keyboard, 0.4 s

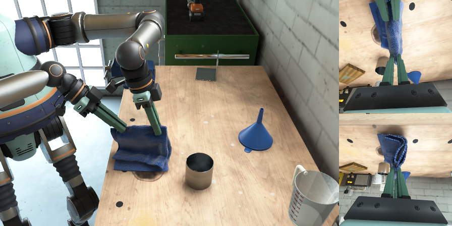R -134 536 678, 71 70 -6, 10 -2 99, 6. L -31 535 667, 27 96 -2, 10 -1 99, 8. Camera 652, 0 58 81, 100 0 0

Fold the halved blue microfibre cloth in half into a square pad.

R> d5 f37 w31 q2 x2 L> d5 f38 w33 q2 x3
